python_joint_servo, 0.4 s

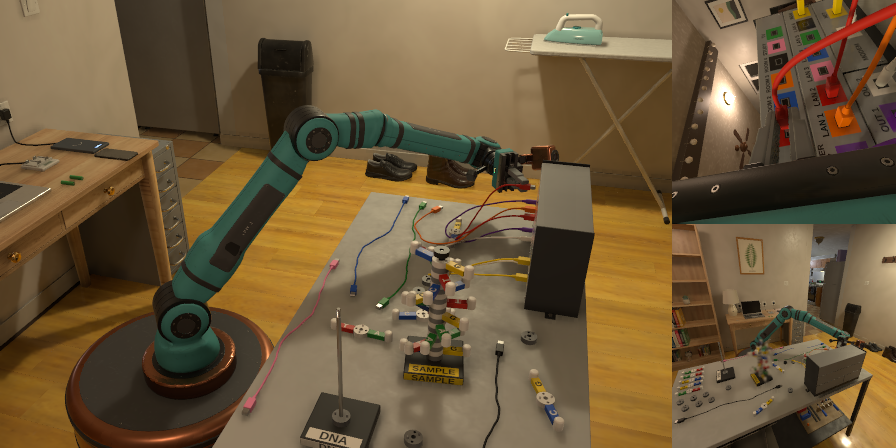R joints -40 36 74 -88 96 21, 893 409 178, 56 -83 0, 0 0 -100, 12. Base. Camera 917 -1152 897, -29 82 -49, 95 32 -2
arm.servo_j([-0.699, 0.635, 1.287, -1.534, 1.670, 0.360])
arm.gripper.move(0.012)
base.move(0.000, 0.000, 0.000)

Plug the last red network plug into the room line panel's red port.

arm.servo_j([-0.698, 0.646, 1.269, -1.533, 1.676, 0.350])
arm.gripper.move(0.000)
